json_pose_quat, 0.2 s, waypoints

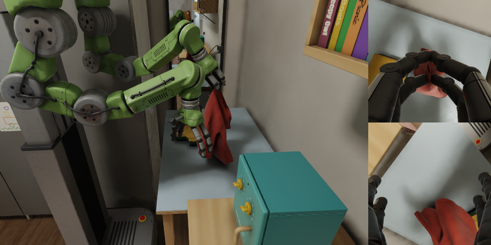R 440 -151 1000, 0 0 -100, -69 73 0, 126, tips 18 -74 147, 18 74 147, -18 74 147, -18 -74 147. L 575 64 1142, 53 17 -83, 30 -95 0, 0, tips 19 4 147, 18 -5 147, -18 -7 144, -18 8 145. Base. Camera 401 -803 1444, 2 88 -48, 100 -4 -2
{"right": {"position": [0.440, -0.151, 1.000], "rotation": [0.003, -0.370, 0.929, 0.001], "gripper": 0.126, "thumb": [0.018, -0.074, 0.147], "index": [0.018, 0.074, 0.147], "middle": [-0.018, 0.074, 0.147], "ring": [-0.018, -0.074, 0.147]}, "left": {"position": [0.575, 0.064, 1.142], "rotation": [0.044, -0.945, -0.146, -0.288], "gripper": 0.000, "thumb": [0.019, 0.004, 0.147], "index": [0.018, -0.005, 0.147], "middle": [-0.018, -0.007, 0.144], "ring": [-0.018, 0.008, 0.145]}, "base": [0.000, 0.000, 0.000]}

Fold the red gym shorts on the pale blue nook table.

{"right": {"rotation": [0.003, -0.370, 0.929, 0.000]}, "left": {"position": [0.579, 0.062, 1.167], "rotation": [0.032, -0.936, -0.094, -0.338], "thumb": [0.019, -0.030, 0.121], "index": [0.018, 0.043, 0.106], "middle": [-0.018, 0.032, 0.114], "ring": [-0.018, -0.033, 0.113]}}
